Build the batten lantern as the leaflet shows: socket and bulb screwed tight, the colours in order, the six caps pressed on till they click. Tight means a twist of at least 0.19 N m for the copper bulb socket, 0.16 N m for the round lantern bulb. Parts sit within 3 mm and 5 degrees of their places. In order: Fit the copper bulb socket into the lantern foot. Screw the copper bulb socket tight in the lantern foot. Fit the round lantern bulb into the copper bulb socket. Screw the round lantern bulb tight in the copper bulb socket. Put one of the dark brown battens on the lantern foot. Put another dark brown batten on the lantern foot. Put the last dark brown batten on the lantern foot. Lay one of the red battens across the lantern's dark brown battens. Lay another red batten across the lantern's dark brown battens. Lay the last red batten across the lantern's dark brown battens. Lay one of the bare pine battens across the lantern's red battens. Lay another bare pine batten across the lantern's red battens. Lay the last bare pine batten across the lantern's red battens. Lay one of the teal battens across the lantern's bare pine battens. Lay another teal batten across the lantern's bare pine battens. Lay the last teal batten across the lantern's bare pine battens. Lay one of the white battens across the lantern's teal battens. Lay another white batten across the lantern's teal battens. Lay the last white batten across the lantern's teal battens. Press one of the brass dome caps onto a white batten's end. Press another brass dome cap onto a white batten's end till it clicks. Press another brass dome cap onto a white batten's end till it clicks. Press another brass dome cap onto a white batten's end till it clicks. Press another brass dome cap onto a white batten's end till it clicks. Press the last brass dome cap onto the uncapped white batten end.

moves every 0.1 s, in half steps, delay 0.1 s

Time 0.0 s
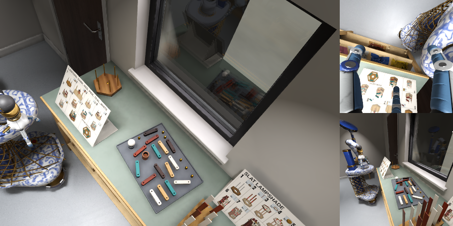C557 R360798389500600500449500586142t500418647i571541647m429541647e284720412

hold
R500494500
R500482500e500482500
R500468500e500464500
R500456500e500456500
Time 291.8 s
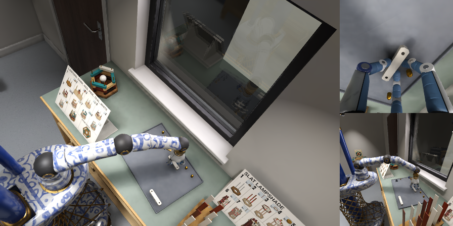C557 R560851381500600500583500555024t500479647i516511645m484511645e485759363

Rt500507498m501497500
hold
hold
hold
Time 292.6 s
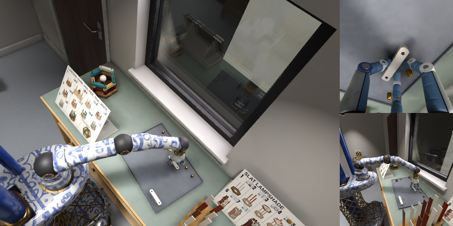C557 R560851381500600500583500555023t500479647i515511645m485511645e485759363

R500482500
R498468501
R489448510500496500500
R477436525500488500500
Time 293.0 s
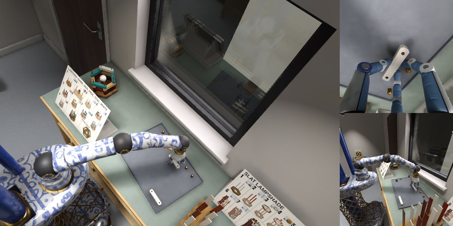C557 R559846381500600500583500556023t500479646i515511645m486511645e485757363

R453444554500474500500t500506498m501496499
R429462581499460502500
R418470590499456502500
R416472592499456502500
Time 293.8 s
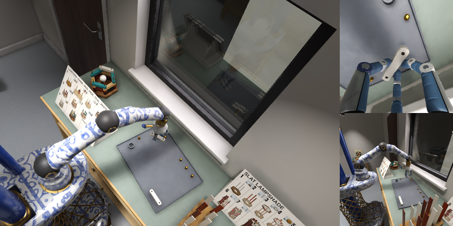C557 R529829415501600500539499592023t500479647i515511645m486511645e468731375

R418472592499456502500
R418474592499456502500
R418472592500456500500
R418472592500454500500
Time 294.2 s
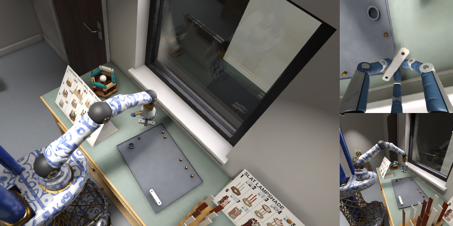C557 R511823436500600500506500600023t500479647i515511645m486511645e460726382

R418474592499454502500
R418474592501456502500
R418474592502456501500
R416474590500456500500
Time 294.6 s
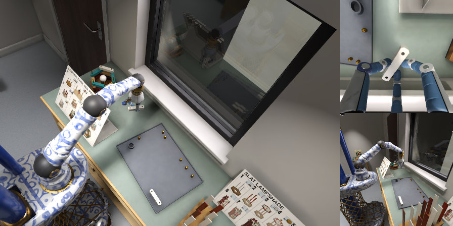C557 R493817457500600500471500596023t500479647i515511645m486511645e453727391

R416474592500456500500
R420474591502456501500
R424476585502458501500
R431480575500464500500
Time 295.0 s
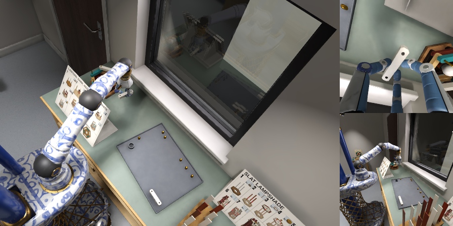C557 R475811477500600500441500581023t500479647i515511645m486511645e446733401

R456498550500476500500
R479514525502488501500
R494512509502494501500
R498504501
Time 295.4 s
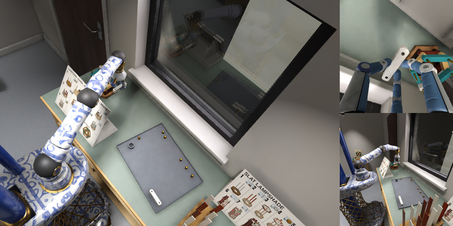C557 R467812486500600500429500570023t500479647i515511645m486511645e440742409

hold
hold
hold
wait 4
B500503500
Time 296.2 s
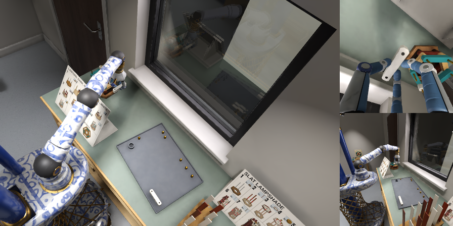C557 R467812486500600500428500570023t500479647i515511645m486511645e440742410

B500511500
R500500500 B500522500
B501531500
B501537500
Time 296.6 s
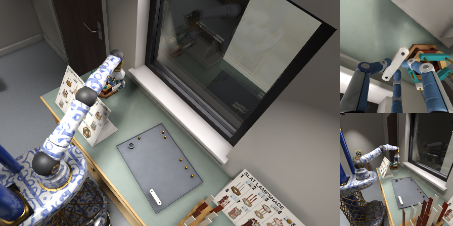C557 R463812490500600500429499570023t500479647i515511645m486511645e437742413

B501539499
B500537499
B500531500
B500521500
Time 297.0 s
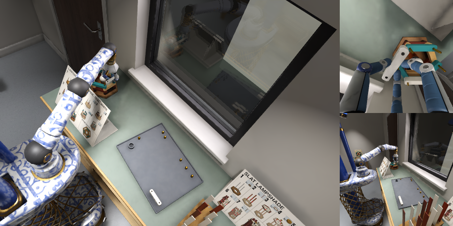C557 R452812502500600500429500570023t500479647i515511645m486511645e426742425

B500510500
hold
hold
hold
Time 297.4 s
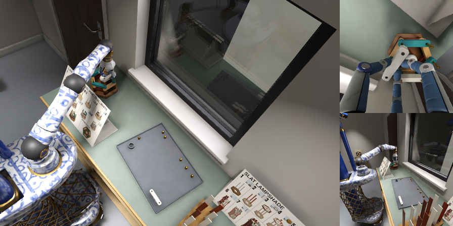C557 R448812506500600500429500570023t500479647i515511645m486511645e422742429

R494510498
R493518496
R494516498
R498512499
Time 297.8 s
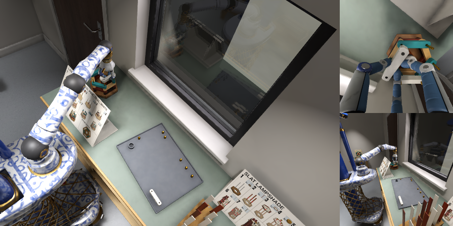C557 R447814505500600500429500570023t500479647i515511645m486511645e422741429

R500512500
R500512500
R500508500
hold
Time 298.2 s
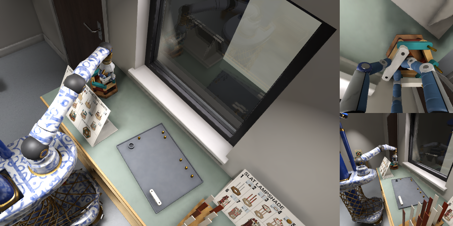C557 R447817505500600500429500570023t500479647i515511645m486511645e422742429

hold
R500512500
R500526500
R500528500
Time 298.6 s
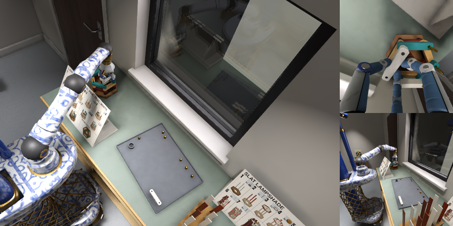C557 R447818505500600500429500570023t500479647i515511645m486511645e422742429

R501522498
R501512498
R502504501
hold
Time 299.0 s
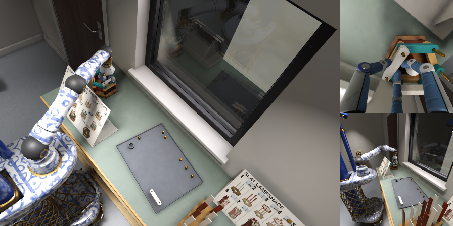C557 R447823505500600500429500570023t500479647i515511645m486511645e423743429

hold
Rt500504498i499496499m501497499
Rt500501500i500499500m500499500
Rt500499500i501500500m499500500
Rt500499500i501501500m498501500
Rt500498500i502501500
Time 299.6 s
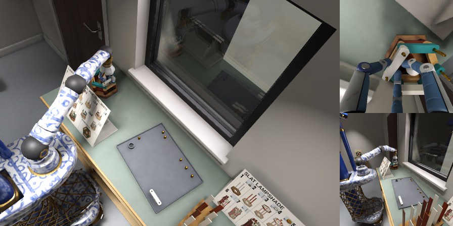C557 R447823505500600500429500570024t500478647i516512645m486512645e423744429

Rt500497500i503501500m497501500
Rt500494500i506502500m493502500
Rt500494500i509503501m490503501
Rt500495500m492502501
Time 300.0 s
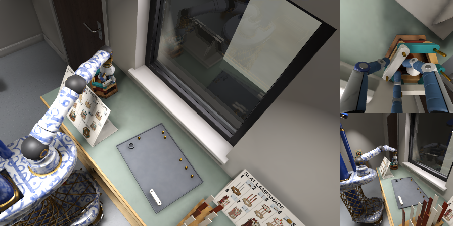C557 R447823505500600500429500570033t500474647i520514645m481514645e423744429

Ri504501501
R500496500i502500501
R501476498
R504456493500502500500
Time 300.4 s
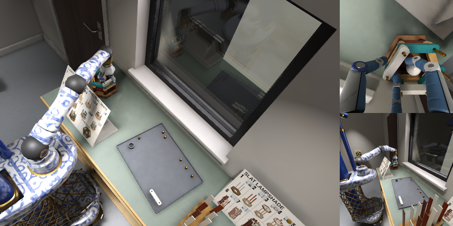C557 R447823505500600500429500570044t500470647i526516646m475515646e423744429

R525450469500510500500
R550458443500518500500
R570480421500526500500
R577504411498530499500
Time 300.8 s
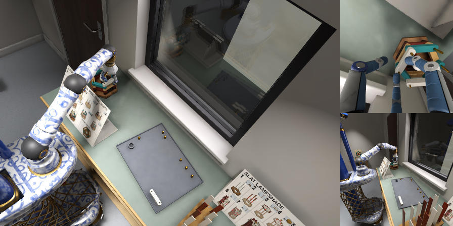C557 R455813497500600501436499577044t500470647i526515647m475515646e425735424

R579516405498530499500
R577516402499530502500
R576516400499532502500
R574516399498532499500
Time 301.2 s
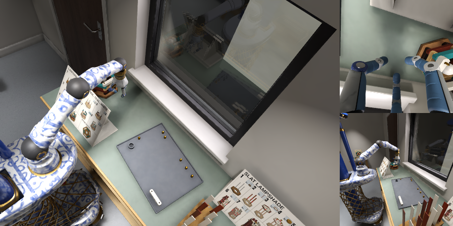C557 R472816475500600501456499590044t500470647i526515647m475515646e432726411

R572516399498530499500
R568516398500530500500
R567516396500532500500
R565516393498532499500
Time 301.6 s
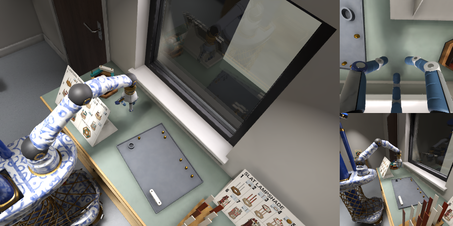C557 R487820453500600501478499598044t500470647i526515647m475515646e437721400

R563516394498530499500
R561518392500530500500
R558518391500532500500
R556516389500532500500
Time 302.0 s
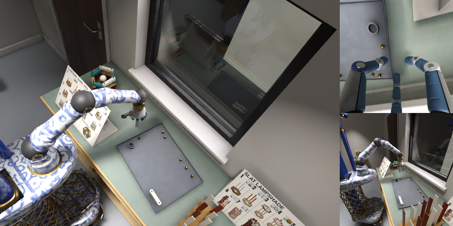C557 R501824429500600501502499600044t500470647i526515647m475515646e442719390

R554516388500530500500
R550516387498530499500
R548516387498530499500
R546516386500532500500
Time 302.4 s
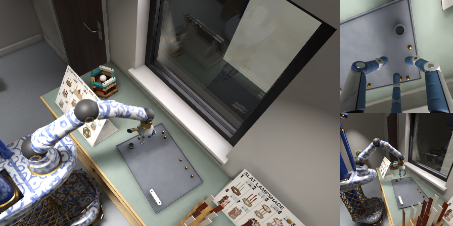C557 R512828404500600500526500597044t500470647i526515647m475515646e447720380

R543516383500532500500
R541518383498530499500
R539516384500530500500
R535516381500532500500
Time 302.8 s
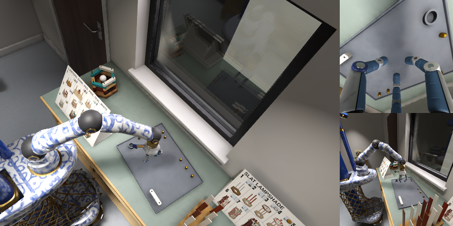C557 R521832378500600500548500588044t500470647i526515647m475515646e453724370

R533516381499532498500
R531516380499530498500
R530516380500530500500
R527518381500530500500
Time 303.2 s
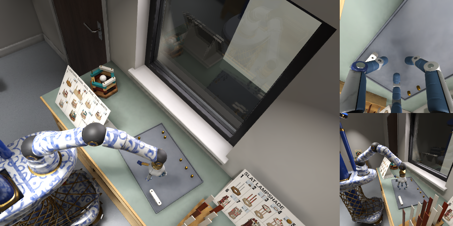C557 R529835351500600500568500574044t500470647i526515647m475515646e458730359

R523522390498528499500
R518526408499524498500
R513532443501514498500
R504532478500506500500
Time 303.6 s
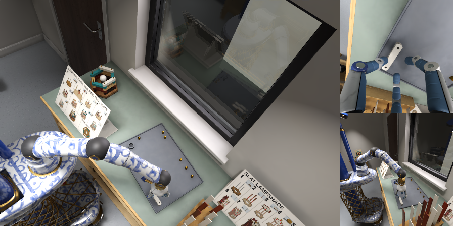C557 R533841329500600500581500559044t500470647i526515647m475515646e462740348

R501518496
hold
hold
R499500502
R499502502t500503500i498498500m501499501
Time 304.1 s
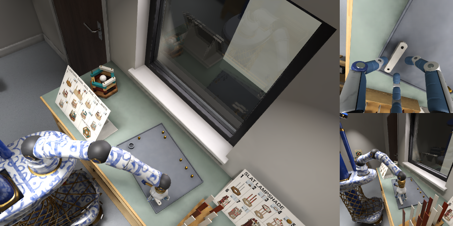C557 R533844327499600500582500558044t500470647i526515647m475515646e464744346

R498514501t500509500i493495500m506496501
R498526501t500504500i498498500m502498500
R498532501t500505498i494496498m506496498
R498530499t500503500i498499500m503498500
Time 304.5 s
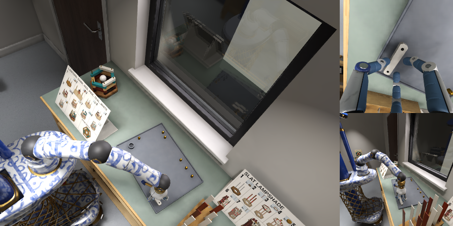C557 R533847328500600500582500558034t500476647i522512647m478513647e464745346

R500520500t500505500i496498500m504498500
R500510500t500498501i501501501m503498501
R500504500t500501499i498498499m502498499
R500502500t500505497i494496497m505496497
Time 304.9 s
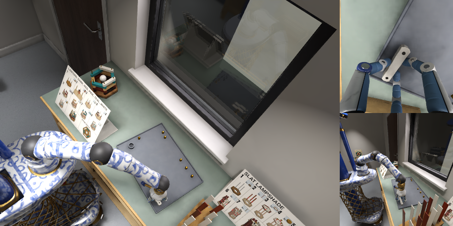C557 R533852328500600500582500558029t500478647i519512647m481512647e465747346

hold
Rt500506498m505497498
Ri498497499m503497499
Rt500506498m501497499
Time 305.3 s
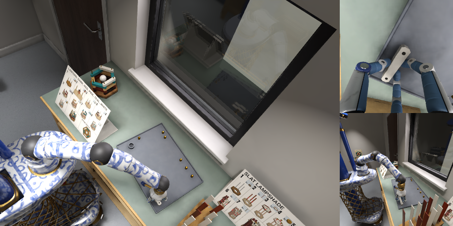C557 R533852328500600500582500558023t500478646i515510645m485510645e465748346

Ri500496500m500496499
hold
hold
R500496500
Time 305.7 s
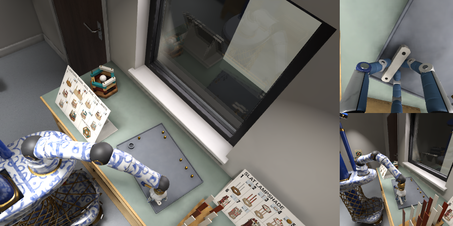C557 R533852328500600500582500558022t500478646i515510645m486510645e465748346

R500494500
R500486500
R498474501m499496500
R496452509
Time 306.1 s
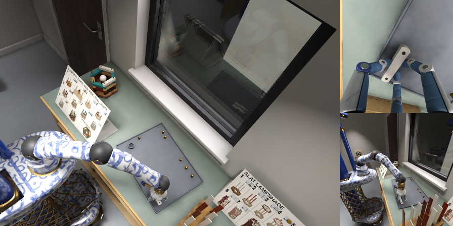C557 R533850328500600500582500558022t500478646i515510645m486510645e465747346

R490436524
R476446560500502500500i501495499
R463466594500506500500
R457478611500506500500
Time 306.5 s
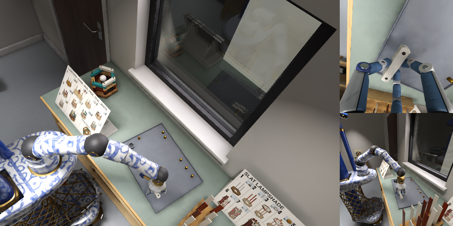C557 R529839337500600500582500557023t500478646i515510645m485510645e461736350

R454480612500506500500
R452480611501506502500
R450480611501504502500
R450480611499504502500
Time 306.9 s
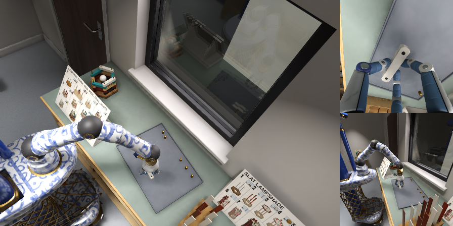C557 R519834362501600500585499553023t500478646i515510645m485510645e454724363

R449480609499506502500
R447482608501506502500
R447482608502506501500
R445480608502506501500
